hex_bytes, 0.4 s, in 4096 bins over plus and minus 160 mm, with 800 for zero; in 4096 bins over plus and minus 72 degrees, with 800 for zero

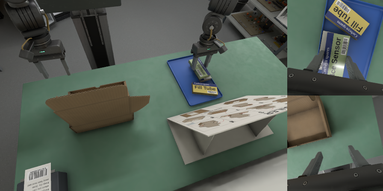R -310 480 363, 5 97 -23, -97 0 -23, 70. L 305 577 504, 7 97 -23, -96 0 -29, 58. Base. Camera 629, 4 87 49, 100 -4 0

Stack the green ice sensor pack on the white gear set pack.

8008008008008008005D181775F8858107FC7E55CB800800800
